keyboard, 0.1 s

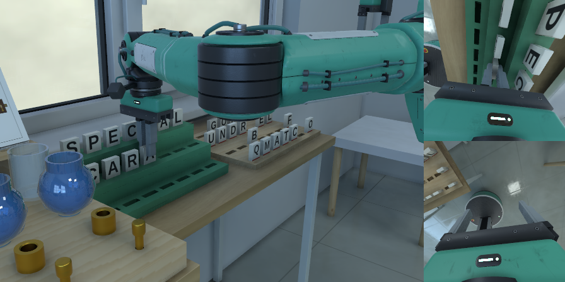R 499 103 1350, 0 100 0, 78 0 63, 110. L -131 307 847, 0 100 0, -79 0 62, 11. Base. Camera 369, 1 32 95, 100 -2 0

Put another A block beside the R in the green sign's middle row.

L> a1 z15
